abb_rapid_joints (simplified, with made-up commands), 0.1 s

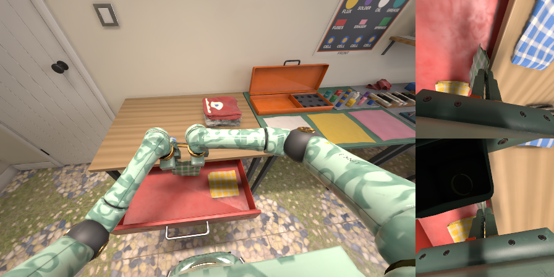R joints 73 15 -89 89 80 -90 14, 499 -3 819, 24 10 -97, 97 0 24, 4. L joints 36 10 -36 98 63 -123 -9, 503 86 819, 25 -10 -96, 97 -1 25, 5. Torso joints 312. Base. Head -8 48. Camera 154 -11 1346, 66 -9 -74, -14 -99 0
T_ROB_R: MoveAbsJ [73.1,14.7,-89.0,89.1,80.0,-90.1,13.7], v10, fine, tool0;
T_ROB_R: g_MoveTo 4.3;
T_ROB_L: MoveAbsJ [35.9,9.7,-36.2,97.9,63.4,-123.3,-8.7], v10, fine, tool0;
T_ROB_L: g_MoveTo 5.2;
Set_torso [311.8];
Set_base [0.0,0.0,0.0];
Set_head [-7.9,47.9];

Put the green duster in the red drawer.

T_ROB_R: MoveAbsJ [71.3,14.8,-90.3,90.0,74.8,-88.5,15.4], v100, fine, tool0;
T_ROB_R: g_MoveTo 0.9;
T_ROB_L: MoveAbsJ [33.8,11.3,-37.9,98.9,58.4,-117.2,-11.3], v100, fine, tool0;
T_ROB_L: g_MoveTo 6.9;
